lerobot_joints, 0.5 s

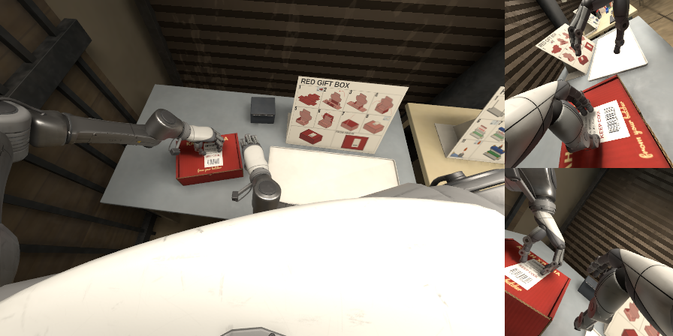R joints 0 25 -64 113 -57 -70 82, 453 -80 174, 53 -2 -85, 85 -3 53, 89, tips 10 -2 134, 25 104 135, 6 104 135, -12 104 132. L joints 68 40 -114 82 -27 14 95, 543 55 108, -5 -3 -100, -14 99 -2, 46, tips 13 -19 134, 25 -81 136, 7 -83 135, -12 -82 131. Torso joints 931. Base. Head -14 65. Camera 114 -14 806, 41 -10 -91, -24 -97 0
{"right_j1.pos": 0.3, "right_j2.pos": 25.3, "right_j3.pos": -63.6, "right_j4.pos": 112.8, "right_j5.pos": -56.6, "right_j6.pos": -69.6, "right_j7.pos": 82.0, "right_grip.pos": 86, "right_thumb_x.pos": 10.0, "right_thumb_y.pos": -1.7, "right_thumb_z.pos": 134.0, "right_index_x.pos": 25.3, "right_index_y.pos": 103.6, "right_index_z.pos": 135.3, "right_middle_x.pos": 6.5, "right_middle_y.pos": 103.6, "right_middle_z.pos": 135.3, "right_ring_x.pos": -11.9, "right_ring_y.pos": 104.3, "right_ring_z.pos": 131.6, "left_j1.pos": 67.7, "left_j2.pos": 39.8, "left_j3.pos": -113.9, "left_j4.pos": 81.6, "left_j5.pos": -27.2, "left_j6.pos": 14.2, "left_j7.pos": 94.6, "left_grip.pos": 45, "left_thumb_x.pos": 13.5, "left_thumb_y.pos": -19.4, "left_thumb_z.pos": 134.1, "left_index_x.pos": 24.8, "left_index_y.pos": -81.1, "left_index_z.pos": 135.6, "left_middle_x.pos": 6.9, "left_middle_y.pos": -82.7, "left_middle_z.pos": 135.4, "left_ring_x.pos": -11.6, "left_ring_y.pos": -81.8, "left_ring_z.pos": 131.3, "t1.pos": 930.5, "forward.pos": 0.0, "left.pos": 0.0, "turn_left.pos": 0.0, "pan.pos": -13.9, "tilt.pos": 65.1}

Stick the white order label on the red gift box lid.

{"right_j1.pos": 0.2, "right_j2.pos": 25.2, "right_j3.pos": -63.6, "right_j4.pos": 112.9, "right_j5.pos": -56.8, "right_j6.pos": -69.6, "right_j7.pos": 82.1, "right_grip.pos": 86, "right_thumb_x.pos": 10.5, "right_thumb_y.pos": -1.6, "right_thumb_z.pos": 133.2, "right_index_x.pos": 25.3, "right_index_y.pos": 103.8, "right_index_z.pos": 135.3, "right_middle_x.pos": 6.4, "right_middle_y.pos": 103.8, "right_middle_z.pos": 135.3, "right_ring_x.pos": -11.8, "right_ring_y.pos": 104.5, "right_ring_z.pos": 131.6, "left_j1.pos": 72.0, "left_j2.pos": 52.2, "left_j3.pos": -115.1, "left_j4.pos": 93.5, "left_j5.pos": -28.9, "left_j6.pos": 15.5, "left_j7.pos": 94.6, "left_grip.pos": 64, "left_thumb_x.pos": 12.1, "left_thumb_y.pos": -8.3, "left_thumb_z.pos": 134.1, "left_index_x.pos": 24.9, "left_index_y.pos": -93.0, "left_index_z.pos": 135.6, "left_middle_x.pos": 6.7, "left_middle_y.pos": -93.6, "left_middle_z.pos": 135.5, "left_ring_x.pos": -11.6, "left_ring_y.pos": -94.4, "left_ring_z.pos": 131.2, "t1.pos": 930.9, "forward.pos": 0.1, "left.pos": 0.0, "turn_left.pos": 0.0, "pan.pos": -13.9, "tilt.pos": 65.1}
